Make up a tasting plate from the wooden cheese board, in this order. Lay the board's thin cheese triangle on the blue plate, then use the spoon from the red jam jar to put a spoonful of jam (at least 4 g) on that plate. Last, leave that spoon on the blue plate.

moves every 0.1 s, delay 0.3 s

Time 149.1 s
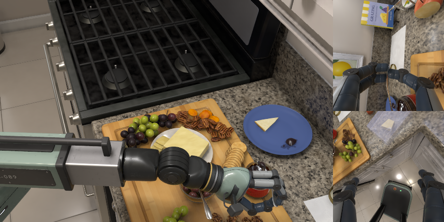C545 R463670292539590518486526404126t500425646i512574647m488574647e417626286 L561680363593535489464592486000t500506628i512493630m488491629e479660372

hold
L498500502501503501500
L496500504501507501500
L494500509501513501500
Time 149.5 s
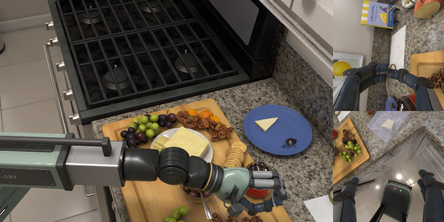C545 R463670292539590518486526404126t500425646i512574647m488574647e417626286 L561680363593535489464592486000t500506628i512493630m488491629e480660372

L492499512501518500500
L491498516501522500500
L490497518502524500500
L491496520502525500500
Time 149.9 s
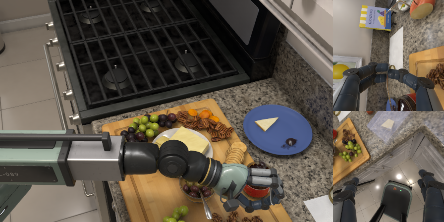C545 R463670292539590518486526404126t500425646i512574647m488574647e417626286 L560681366591537479461592491000t500506628i512493630m488491629e479660379

L494497523501524500500
L507498531497517501500
L522501539494507503500
L536503542490496506500
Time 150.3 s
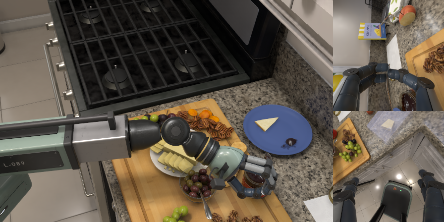C545 R463670292539590518486526404126t500425646i512574647m488574647e417626286 L557680371582538457460592504000t500506628i512493630m488491629e482659395

L544505541489488507500
L548505539488483508500
L549506539488480508500
L549506540488479508500
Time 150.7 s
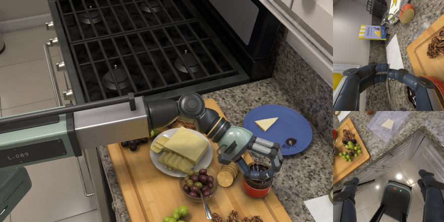C545 R463670292539590518486526404126t500425646i512574647m488574647e417626286 L566681384579537452455589496000t500506628i512493630m488491629e493659408

L547506541487479507500
L541502538486481506500
L533499534484482504500
L525494528482484501500
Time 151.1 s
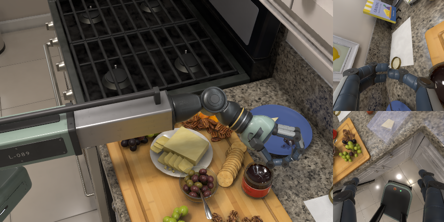C545 R463670292539590518486526404126t500425646i512574647m488574647e417626286 L584684399585539466451582471000t500506628i512493630m488491629e506660413

L518491524481484499500
L514490522480485498500
L512490523480485498500t500492496i500510493m500507496
L511491524480486498500
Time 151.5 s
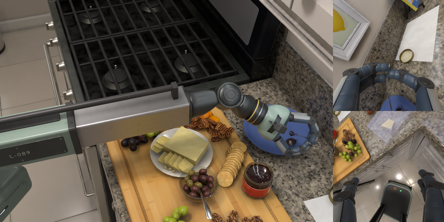C545 R463670292539590518486526404126t500425646i512574647m488574647e417626286 L592683408589536474455574449000t500506628i512493630m488491629e514661417

L510492525480486498500
L509494526480486498500
L508495527480486498500
L507496528480486498500
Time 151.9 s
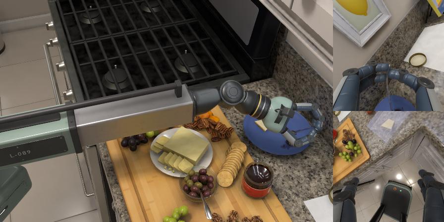C545 R463670292539590518486526404126t500425646i512574647m488574647e417626286 L597680417594529482468558425000t500506628i512494630m488491629e515662420

L506496528479486498500
L504497527479486498500
L502498527479487498500
L499499526479487497500
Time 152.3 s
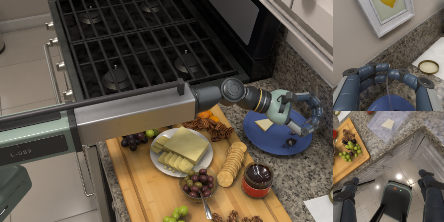C545 R463670292539590518486526404126t500425646i512574647m488574647e417626286 L599679425596524490480541411000t500506628i512494630m488491629e516664424

L498499526478488497500
L497501525478488497500
L496502525478489498500
L495504524478489498500
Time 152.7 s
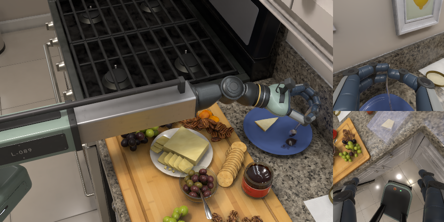C545 R463670292539590518486526404126t500425646i512574647m488574647e417626286 L600678434598520499495519402000t500506628i512494630m488491629e516665427

L494505524478489497500
L494506523478488497500
L493508523479488497500
L493510522479488498500
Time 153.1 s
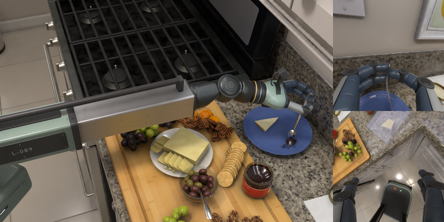C545 R463670292539590518486526404126t500425646i512574647m488574647e417626286 L599680443598519506507493401000t500506628i512494630m488491629e515667431

L492512522479488499500
L492513520479487500500
L492515519479487501500
L492516518479486501500
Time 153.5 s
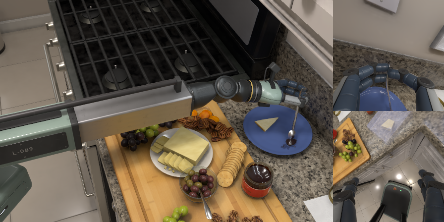C545 R463670292539590518486526404126t500425646i512574647m488574647e417626286 L597683451597519515520469407000t500506628i512494630m488491629e514670433

L492517517479486502500
L491518515479486502500
L490519514480486503500
L489519512480486503500
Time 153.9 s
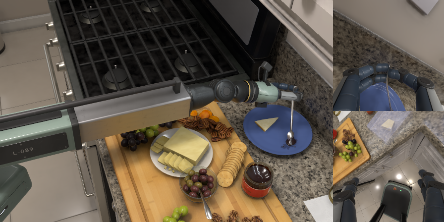C545 R463670292539590518486526404126t500425646i512574647m488574647e417626286 L594689457594525524534449421000t500506628i512494630m488491629e513672434

L490518510482486503500
L491515508485489502500
L494511505489492501500
L496506503493495501500
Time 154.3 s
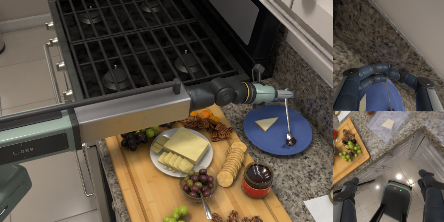C545 R463670292539590518486526404126t500425646i512574647m488574647e417626286 L591695462589534531546435440000t500506628i512494630m488491629e513673434

hold
hold
hold
hold
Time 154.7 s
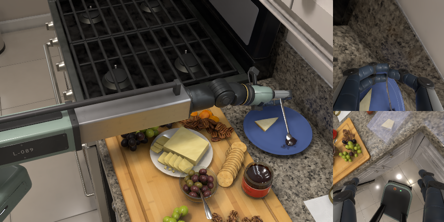C545 R463670292539590518486526404126t500425646i512574647m488574647e417626286 L589699463586539534551430451000t500506628i512494630m488491629e513673434

hold
hold
hold
L500498499
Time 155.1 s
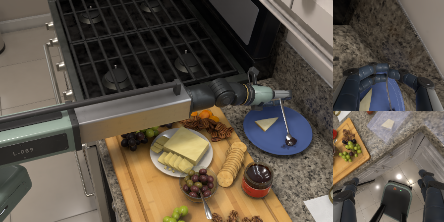C545 R463670292539590518486526404126t500425646i512574647m488574647e417626286 L589699463586539534552430451000t500506628i512494630m488491629e514673434

hold
hold
L501495498503502500500
L503491497506504500500
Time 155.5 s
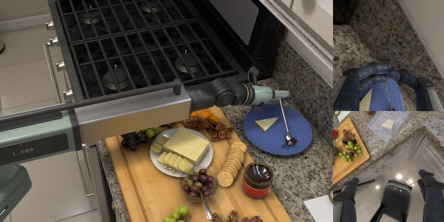C545 R463670292539590518486526404126t500425646i512574647m488574647e417626286 L589699463586539534552430451000t500506628i512494630m488491629e514673433

L505485495511507500500
L508480492515509500500
L509477490518512500500
L510475488520513500500
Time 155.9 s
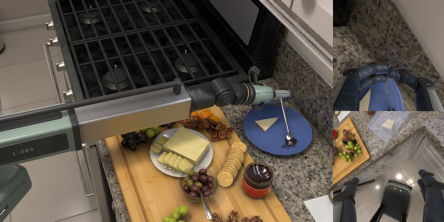C545 R463670292539590518486526404126t500425646i512574647m488574647e417626286 L590697462587537533550433445000t500506628i512494630m488491629e514672433

L509475486521513500500
L509476484522513501500
L508478483522513501500
L508479482521513500500
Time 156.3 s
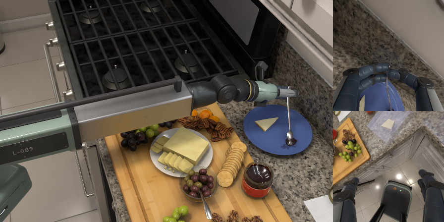C545 R463670292539590518486526404126t500425646i512574647m488574647e417626286 L593689459591531528541447426000t500506628i512494630m488491629e514669433

L507480481521513500500
L506481480521514500500
L505482479522514501500
L505484478522514501500
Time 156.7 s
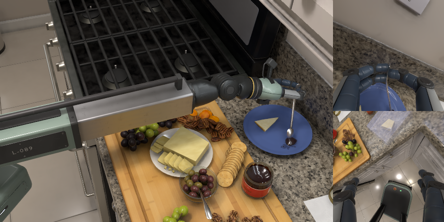C545 R463670292539590518486526404126t500425646i512574647m488574647e417626286 L596682453594525521529467410000t500506628i512494630m488491629e515666431

L504486477522513501500
L504489477521513502500
L503491477521514502500
L503493478521514503500
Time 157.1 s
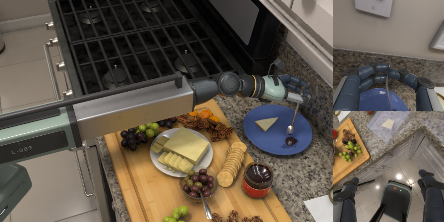C545 R463670292539590518486526404126t500425646i512574647m488574647e417626286 L598677446597522512515490402000t500506628i512494630m488491629e515664430

L502496478521514503500
L501499478521514504500
L500501478520514505500
L500503479520513505500
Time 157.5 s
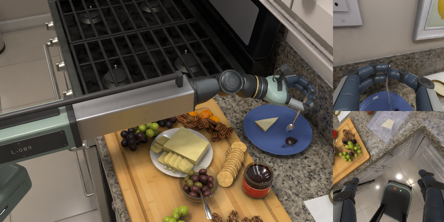C545 R463670292539590518486526404126t500425646i512574647m488574647e417626286 L599675439597523503500514401000t500506628i512494630m488491629e516662429

L499505480520513505500
L498507480521513505500
L497508480521514506500
L496509480521514506500
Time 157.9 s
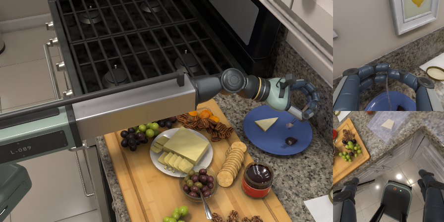C545 R463670292539590518486526404126t500425646i512574647m488574647e417626286 L599677432596528494484536408000t500506628i512494630m488491629e517660427

L494511481520514506500
L493512482520514505500
L492513483519514505500
L491515484519515505500
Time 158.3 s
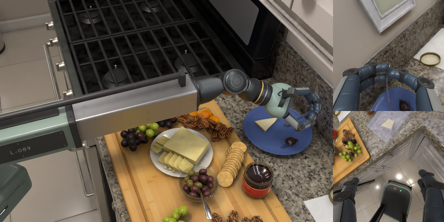C545 R463670292539590518486526404126t500425646i512574647m488574647e417626286 L597680425592536487468555423000t500506628i512494630m488491629e517659425

L489516486518516506500
L488517487518517506500
L487518489517517506500
L486519490517518506500
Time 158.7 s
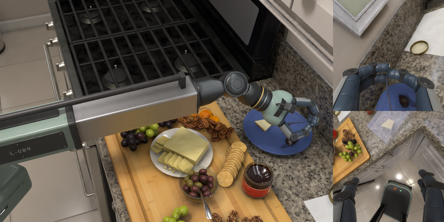C545 R463670292539590518486526404126t500425646i512574647m488574647e417626286 L595685420587545481453567443000t500506628i512494630m488491629e517659424

L484520492516518507500
L483520493516518507500
L483521494516517507500
L484522495516517507500
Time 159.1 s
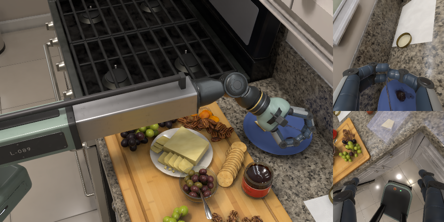C545 R463670292539590518486526404126t500425646i512574647m488574647e417626286 L590692416580555474440573467000t500506628i512494630m488491629e517659425

L485525495516516508500
L487526495516514508500
L490523496514511507500
L493518497510508505500
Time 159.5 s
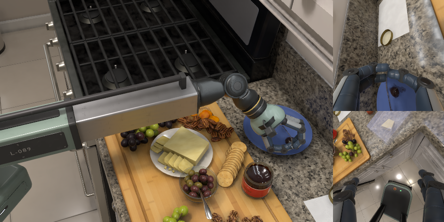C545 R463670292539590518486526404126t500425646i512574647m488574647e417626286 L584700415570565471430571493000t500506628i512494630m488491629e518661425

L496510498506505504500
L498504499503502502500
hold
hold
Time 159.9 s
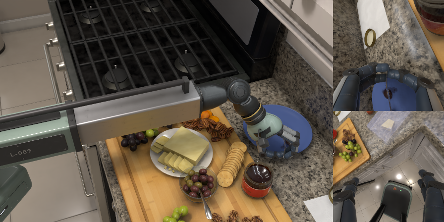C545 R463670292539590518486526404126t500425646i512574647m488574647e417626286 L581707414562573473426566510000t500506628i512494630m488491629e519663423

hold
Lt500496498i500505497m500504498
Lt500501500i500501500m500501500
Lt500502500i500498500m500498500
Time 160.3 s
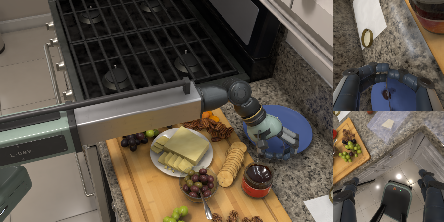C545 R463670292539590518486526404126t500425646i512574647m488574647e417626286 L581708414561574473425566511000t500506628i512494630m488491629e520662423

Lt500504500i500496500m500496500
Lt500509501i500492499m500492499
Lt500509501i500492500m500493500
Lm500497501
